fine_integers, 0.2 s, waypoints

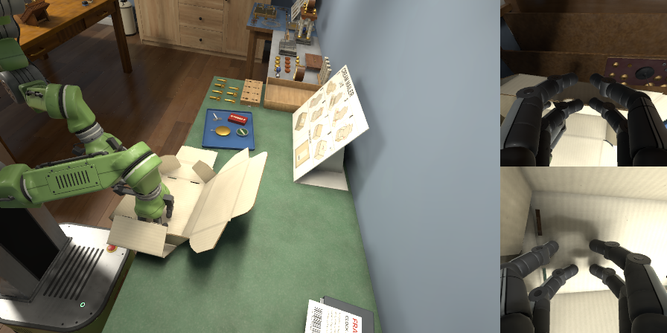R 501 -41 844, 1 16 -99, 3 99 16, 37, tips 18 -38 146, 18 15 146, -18 15 147, -18 -15 147. L 378 48 881, 45 -9 -89, 5 100 -7, 14, tips 18 15 147, 18 -15 146, -18 -7 142, -18 16 147. Base. Camera 716 -445 1495, 1 71 -70, 99 10 12
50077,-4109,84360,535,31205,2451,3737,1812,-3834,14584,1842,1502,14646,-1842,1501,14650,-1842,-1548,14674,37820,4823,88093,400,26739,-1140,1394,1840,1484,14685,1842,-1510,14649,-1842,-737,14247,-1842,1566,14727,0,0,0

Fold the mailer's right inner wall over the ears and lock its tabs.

49930,-3533,82540,530,31169,3246,2254,1802,-2724,14641,1842,1490,14651,-1842,1483,14650,-1842,-1551,14694,38145,5026,87611,457,27034,-1071,1389,1840,1461,14631,1842,-1545,14661,-1842,-3037,15147,-1842,1434,14738,3,3,1
